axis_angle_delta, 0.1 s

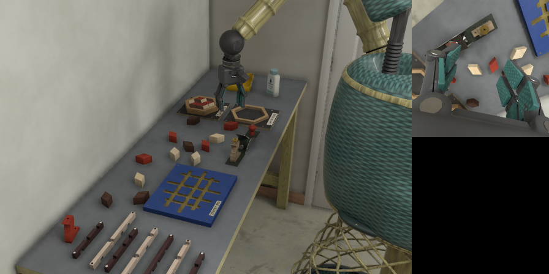R 564 41 220, 0 0 -100, 58 82 0, 70. Base. Camera -208 1326 957, 49 -71 -51, -83 -56 -1

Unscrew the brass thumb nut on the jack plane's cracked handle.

position: -0.9 1.1 -2.5; rotation: 0.06 0.00 -1.00 7.8
base: 0.0 0.0 0.0
